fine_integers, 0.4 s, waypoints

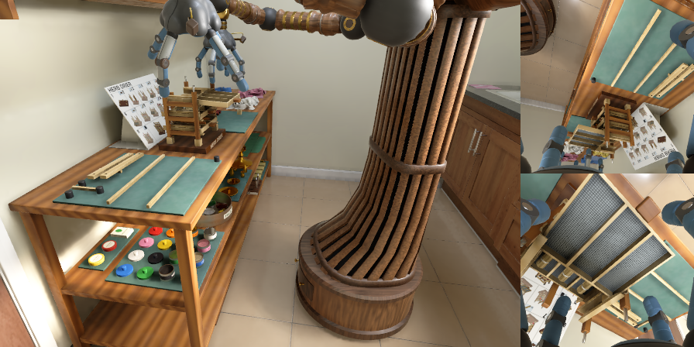R 665 -160 1106, 4 -1 -100, 25 97 0, 164, tips 0 -93 179, 91 0 179, 0 90 179, -90 0 179. L 673 406 1187, 5 -25 -97, 56 81 -18, 180, tips 0 100 179, 146 0 157, 0 -99 179, -146 0 158. Base. Camera 536 1191 1302, -3 -90 -44, -100 3 0
66473,-15964,110570,3852,30730,-80,16378,0,-9348,17925,9063,-8,17936,-16,8990,17922,-8991,-20,17930,67307,40555,118670,8771,28645,-3459,17966,0,9987,17902,14622,-17,15727,13,-9939,17883,-14554,-1,15755,0,0,0

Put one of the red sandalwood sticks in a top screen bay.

66888,-19568,112154,3762,30824,20,13796,0,-8201,17928,7429,-8,17933,-16,7266,17919,-7269,-20,17926,67334,40563,118692,8772,28641,-3454,17976,0,9983,17904,14591,-19,15771,13,-9972,17876,-14554,-1,15754,-4,24,3
